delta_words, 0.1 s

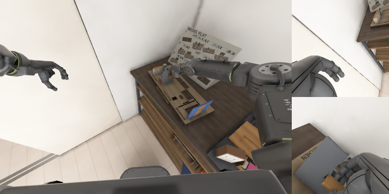R 180 500 572, -8 99 16, -40 -17 90, 15, tips 13 25 104, 20 52 105, 5 52 105, -8 36 47, -18 35 43. L -330 291 296, 0 100 0, -12 0 -99, 48, tips 12 -9 104, 20 -69 106, 5 -70 105, -8 -34 56, -18 -32 50. Base. Camera 584, 0 79 61, 100 0 0

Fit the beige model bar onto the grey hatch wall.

R down 1 tipnear 6 tipright 3 close 15t500510497i499496499m500495498r500499500l500500500 L right 0 open 1t500500500i499500500m500500500r500500500l500500499 B500500500
